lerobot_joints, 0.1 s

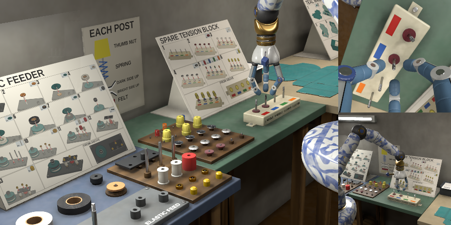R joints 20 38 -27 97 21 50 -41, 435 -313 91, -1 0 -100, 97 -26 -1, 32, tips 0 -25 146, 21 12 147, -21 12 147. Torso joints 520. Base. Camera -34 1266 582, 44 -84 -32, -89 -45 -4
{"j1.pos": 20.1, "j2.pos": 38.3, "j3.pos": -26.8, "j4.pos": 96.8, "j5.pos": 21.0, "j6.pos": 50.1, "j7.pos": -40.8, "grip.pos": 23, "thumb_x.pos": 0.0, "thumb_y.pos": -24.7, "thumb_z.pos": 146.4, "index_x.pos": 20.7, "index_y.pos": 11.7, "index_z.pos": 146.8, "middle_x.pos": -20.9, "middle_y.pos": 11.9, "middle_z.pos": 146.7, "t1.pos": 520.2, "forward.pos": 0.0, "left.pos": 0.0, "turn_left.pos": 0.0}

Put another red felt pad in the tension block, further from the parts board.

{"j1.pos": 16.0, "j2.pos": 34.7, "j3.pos": -27.5, "j4.pos": 100.2, "j5.pos": 19.6, "j6.pos": 50.3, "j7.pos": -37.3, "grip.pos": 24, "thumb_x.pos": 0.0, "thumb_y.pos": -25.2, "thumb_z.pos": 146.4, "index_x.pos": 21.8, "index_y.pos": 12.4, "index_z.pos": 146.9, "middle_x.pos": -21.7, "middle_y.pos": 12.6, "middle_z.pos": 146.8, "t1.pos": 520.2, "forward.pos": 0.2, "left.pos": -0.1, "turn_left.pos": 0.0}
